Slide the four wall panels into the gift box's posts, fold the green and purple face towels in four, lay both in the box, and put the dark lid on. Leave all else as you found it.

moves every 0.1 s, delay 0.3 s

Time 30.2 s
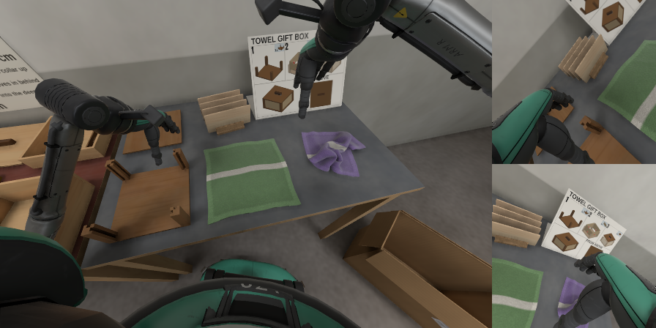C554 R530555336501600500513500599096t515488623i521606624m504606625r487607622l472604602e598537278 L441584327500600501488501401096t515512623i521394624m504394625r487393622l472396602e398587250 E507547

hold
B500500504
B502499515
B504499530
B505498546
B506498558
B507497568
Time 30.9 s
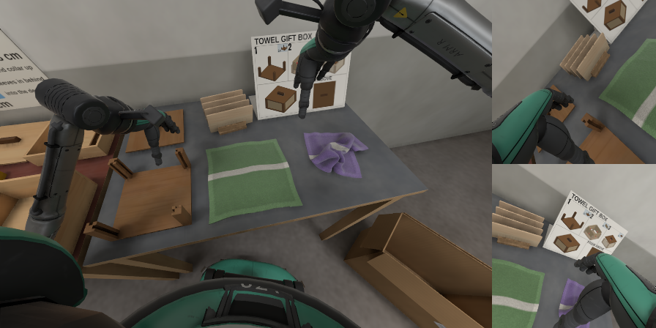C554 R530555336501600500513500599096t515488623i521606624m504606625r487607622l472604602e598537278 L441583328500600501488501401096t515512623i521394624m504394625r487393622l472396602e398588250 E507547

B508497574
B509497577
B509497576
L500500500 B508497572
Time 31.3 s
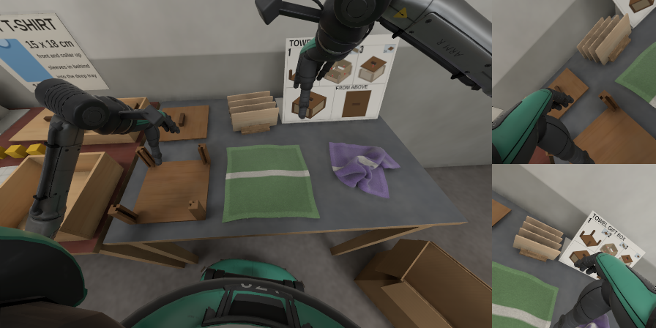C554 R530555336501600500513500599096t515488623i521606624m504606625r487607622l472604602e598537278 L441584327500600501488501401096t515512623i521394624m504394625r487393622l472396602e398587250 E507547

B507497564
B506498553
B504498540
B502499525
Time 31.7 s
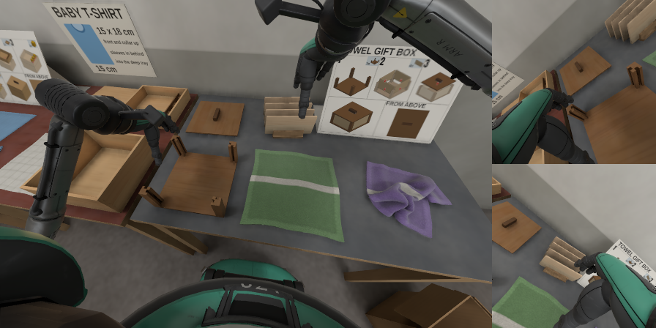C554 R530555336501600500513500599096t515488623i521606624m504606625r487607622l472604602e599537275 L441584327500600500488500401096t515512623i521394624m504394625r487393622l472396602e399587251 E507547

hold
hold
hold
hold
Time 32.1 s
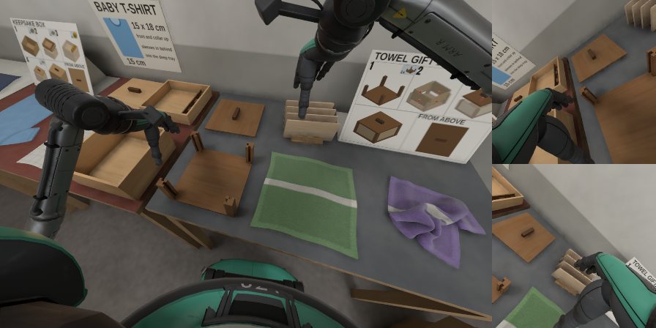C554 R530555336501600500513500599096t515488623i521606624m504606625r487607622l472604602e598537278 L441584327500600501488501401096t515512623i521394624m504394625r487393622l472396602e398588249 E507547

hold
E497498
E482488
E465476
E457470
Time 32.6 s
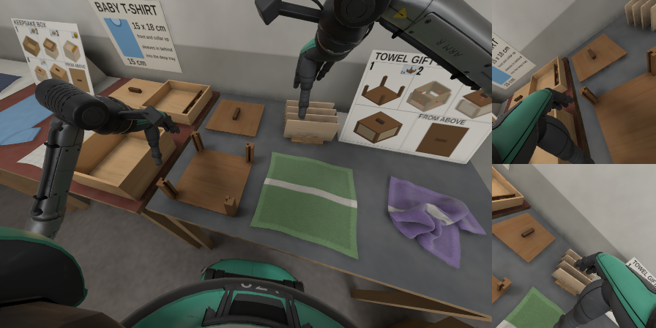C554 R530555336501600500513500599096t515488623i521606624m504606625r487607622l472604602e598537278 L441584327500600500488500401096t515512623i521394624m504394625r487393622l472396602e398587249 E507547

E466477
hold
hold
hold
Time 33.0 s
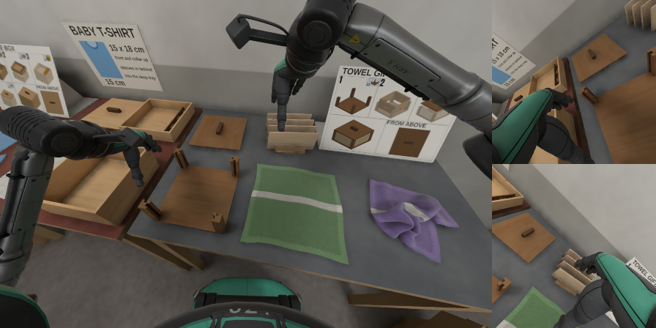C550 R516557338501600500501500600096t515488623i521606624m504606625r487607622l472604602e591539288 L430585319500600500500500400096t515512623i521394624m504394625r487393622l472396602e396589236 E500542

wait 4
Rr500498500
Ri501500500m501500500r500475500l501490505
Ri502500500m502500500r501445484l504460505
Rr502440459l507438484
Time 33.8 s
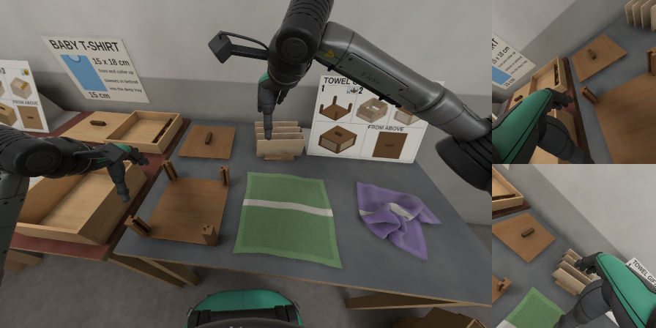C548 R511557338501600500496500600096t515488623i521606624m504606625r487607622l472604602e589540292 L426586315500600500505500400096t515512623i521394624m504394625r487393622l472396602e396590231 E497540

Ri502500500r502461446l506447457
Rr502486464l503474456
Rl500497472
Rr500500498l500500492
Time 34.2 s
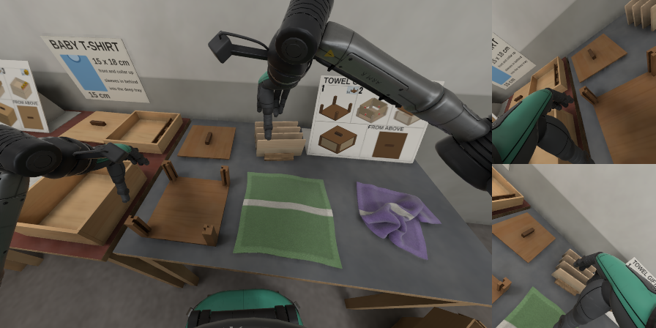C548 R511557338501600500496500600096t515488623i523605624m506606625r489541584l478542589e589540292 L426586315500600500505500400096t515512623i521394624m504394625r487393622l472396602e396590231 E497540

Rr500500496l501501496
Lr500502501
Rr500500498 Li501500500m501500500r500525500l501510505
Rr500500499l500500499 Li502500500m502500500r501555484l504540505
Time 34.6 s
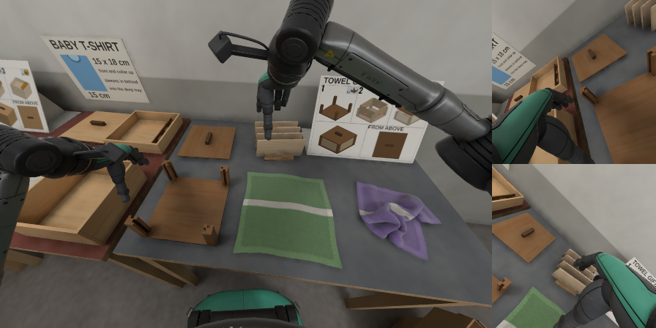C548 R511557338501600500496500600096t515488623i524605624m506606625r490540570l478538562e589540292 L426586315500600500505500400096t515512623i521394624m504394625r487393622l472396602e396590231 E497540

Lr502560458l507562484
Li502500500r502539446l506553457
Lr501514461l503526456
Lr501502483l500503472
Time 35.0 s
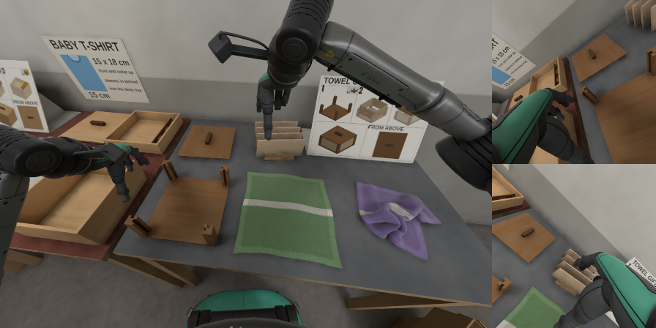C548 R511557338501600500496500600096t515488623i524605624m506606625r490540567l479539560e589540292 L426586315500600500505500400096t515512623i522395624m505394625r488434615l474422610e396590231 E497540

Ll500500492
Lr500500498l501500498
R499500499500500501500 Ll501500498
R496501498498501503500
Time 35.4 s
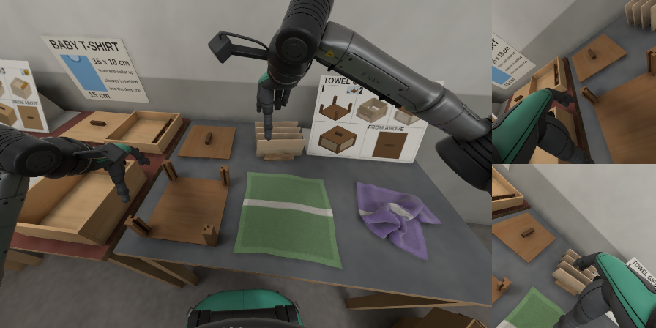C548 R511557338501600500496500600096t515488623i524605624m506606625r490540566l479539560e589540292 L426586315500600500505500400096t515512623i524395624m506394625r490460567l478462562e396590231 E497540

R492502497497501506500e500498500
R487504495495502510500e502495499
R483504492493503513500e503495499
R479504490490505517500e502495499
R476504488487507520500e504495498
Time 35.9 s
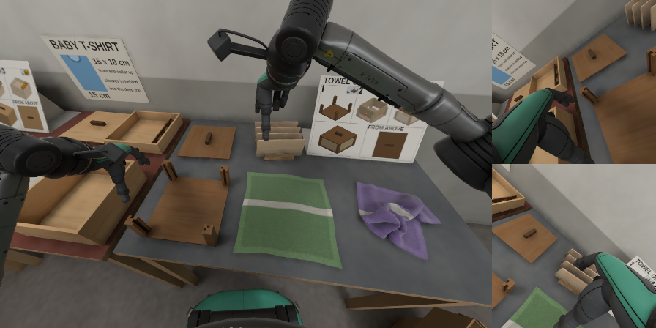C548 R509558337495600497497503600096t515488623i524605624m506606625r490540566l479539560e589539292 L426586315500600500505500400096t515512623i524395624m506394625r490460566l479461560e396590231 E497540

R473501486484509523500e505494497
R471499483480511525500e506493497
R470495482476514528500e505493497
R469490482471518529500e506493497
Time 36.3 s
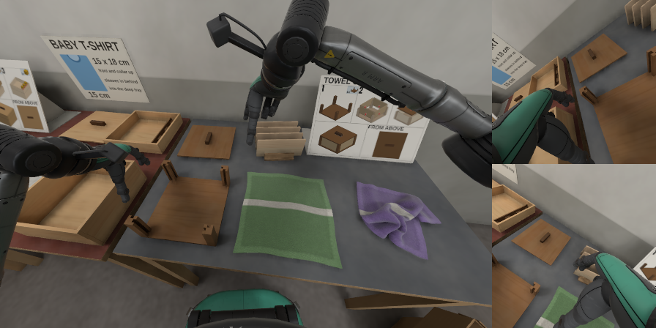C548 R499560333470594484503518598096t515488623i524605624m506606625r490540566l479539560e590537291 L426586315500600501505501400096t515512623i524395624m506394625r490460566l479461560e396590231 E497540

R469483484467521531500e507492496
R471478488462524532500e506492496
R475471494457528532500e507490495
R479466501452530532500e507491495
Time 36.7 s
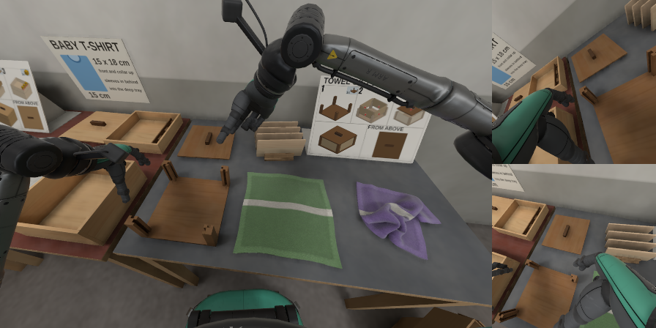C548 R484556325432566467509553584096t515488623i524605624m506606625r490540566l479539560e592534290 L426586315500600500505500400096t515512623i524395624m506394625r490460566l479461560e396590231 E497540

R484463510448532532500e509492494
R491462522444534532500e508492494
R500462533440535533500e507491494
R509465542436536534500e508491493
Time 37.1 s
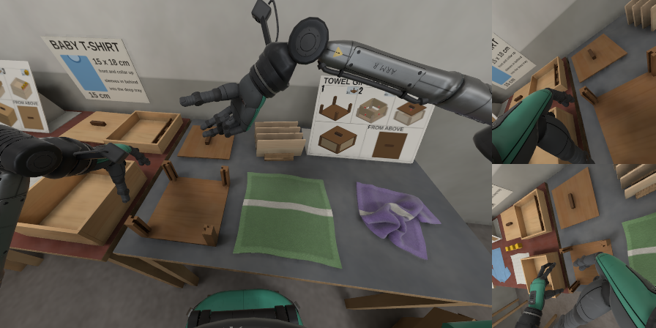C548 R473542324403508478500594535096t515488623i524605624m506606625r490540566l479539560e595530288 L426586315500600500505500400096t515512623i524395624m506394625r490460566l479461560e396590231 E497540

R519472551434536535500e509491492
R527479556433535537500e507490493
R532489558434534537500
R532499557437532537500
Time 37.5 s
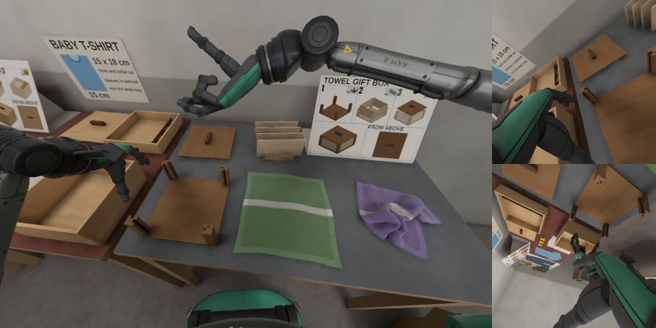C548 R473527337410470531462588472096t515488623i524605624m506606625r490540566l479539560e597527286 L426586315500600500505500400096t515512623i524395624m506394625r490460566l479461560e396590231 E497540

R530502559445530537500
R531502565456532534500
R533503571466534529500e481501514
R536508569471534524500e477506517
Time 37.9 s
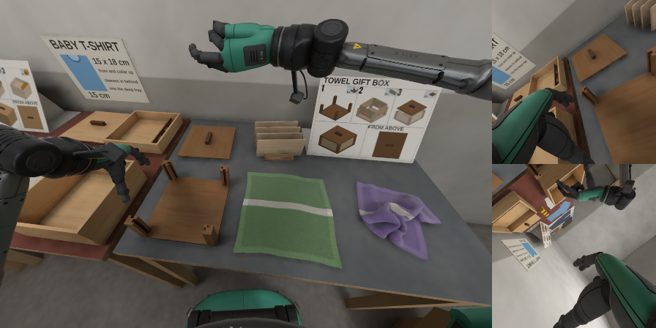C548 R488523366458498591409502458096t515488623i524605624m506606625r490540566l479539560e598523285 L426586315500600500505500400096t515512623i524395624m506394625r490460566l479461560e396590231 E497540

R536520560471533520500e476511517
R534529548470531518500e476509515
R531537534469528517500e477508513
R530542520468527517500
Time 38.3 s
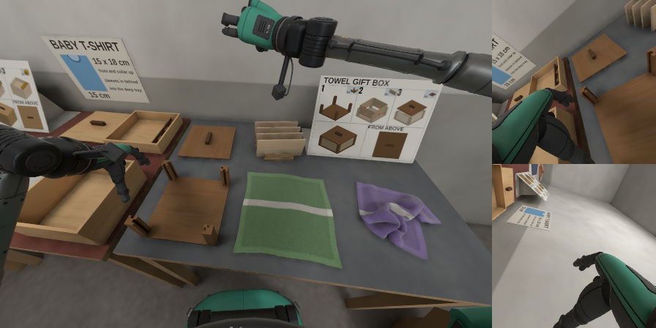C548 R502526390491530595409459505096t515488623i524605624m506606625r490540566l479539560e592523289 L426586315500600501505501400096t515512623i524395624m506394625r490460566l479461560e396590231 E497540

R530544507468526517500
R528545497469525517500e492503504
R525539491471524517500e495499502
R521533487473522515500e496497501
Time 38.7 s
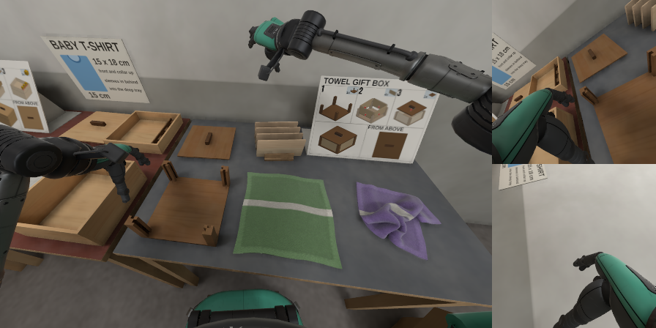C548 R518545405515573566439454564096t515488623i524605624m506606625r490540566l479539560e583527295 L426586315500600501505501400096t515512623i524395624m506394625r490460566l479461560e396590231 E497540

R517527484476519513500e497497501
R512522484480517510500
R509517485483514508500
R506514487486511506500
